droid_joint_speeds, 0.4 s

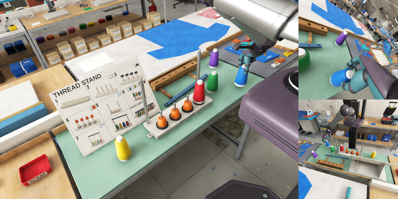R joints -10 75 -52 114 -38 -46 78, 457 -252 115, 0 0 -100, 84 -54 0, 39, tips 15 18 125, 24 71 125, 6 72 126, -10 41 57, -22 41 51. Torso joints 844. Base. Camera -110 528 690, 71 -29 -64, -46 -88 -11

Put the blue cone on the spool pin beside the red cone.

[-0.26, -0.60, -0.29, 0.30, -0.58, 0.14, 0.19, 0.75, 0.000, 0.007, -0.001, -0.001, -0.004, -0.001, 0.000, -0.006, -0.001, -0.002, 0.004, -0.004, 0.000, 0.000, 0.000, 0.003, 0.000, 0.000, 0.000]
